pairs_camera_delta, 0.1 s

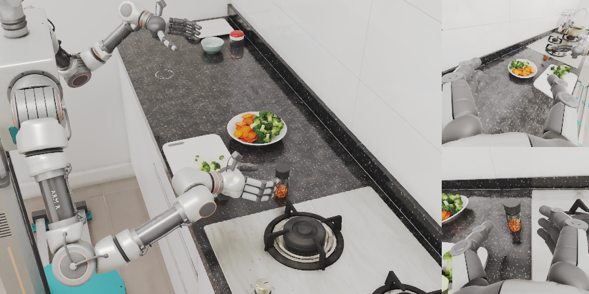R 117 86 1519, 85 -5 53, 48 52 -71, 81, tips 0 -50 145, 23 48 146, 0 48 146, -23 48 146. L -120 -368 1861, 84 47 -26, -51 52 -69, 116, tips 0 68 145, 23 -66 147, 0 -66 147, -23 -66 147. Base. Camera 1934, -1 -81 -59

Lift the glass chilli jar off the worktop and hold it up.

R: position x=+15 y=+8 z=+17 rotation rx=+1.0 ry=+1.0 rz=-1.5 grip=-15 thumb thumb_x=+0 thumb_y=+5 thumb_z=+0 index index_x=+0 index_y=-8 index_z=+0 middle middle_x=+0 middle_y=-8 middle_z=+0 ring ring_x=+0 ring_y=-8 ring_z=+0 | L: position x=+0 y=+0 z=+0 grip=-17 thumb thumb_x=+0 thumb_y=-8 thumb_z=+0 index index_x=+0 index_y=+11 index_z=+0 middle middle_x=+0 middle_y=+11 middle_z=+0 ring ring_x=+0 ring_y=+11 ring_z=+0 | base forward=+0 left=+0 turn_left=+0.0
